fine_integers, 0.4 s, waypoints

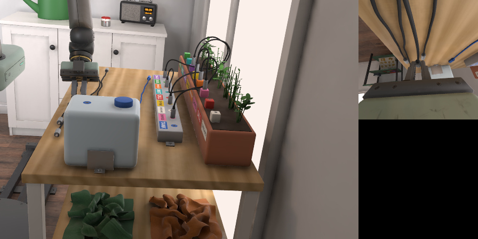R 374 -140 51, 5 -67 -74, 100 2 5, 14. Base. Camera 540 -1276 470, 12 92 -37, 99 -9 10
37438,-13977,5147,17723,17738,-6396,1357,0,0,0

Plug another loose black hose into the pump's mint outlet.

40760,-10219,8368,20634,16243,-3918,0,1,-21,0
